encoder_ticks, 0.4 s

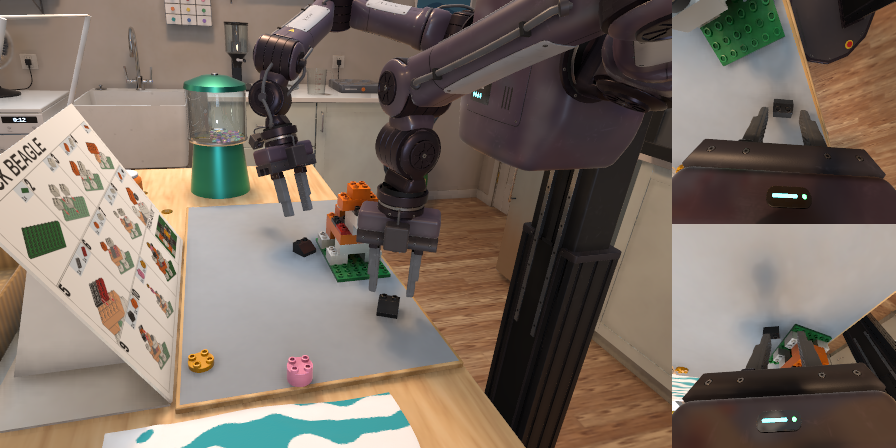R joints 106 38 -118 100 -57 28 33, 452 -103 78, -20 32 -93, -85 -52 0, 37. L joints 113 42 -125 128 -64 2 54, 360 162 55, 0 0 -100, -89 46 0, 44. Torso joints 783. Base. Camera 614 698 410, -26 -87 -41, -96 27 5
3249,2481,703,3191,1395,2361,2427,37,3329,2521,621,3500,1319,2067,2662,44,783,0,0,2048

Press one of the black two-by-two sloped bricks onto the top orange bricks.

3249,2481,703,3192,1395,2361,2427,37,3266,2517,629,3471,1325,2022,2641,44,783,0,0,2048
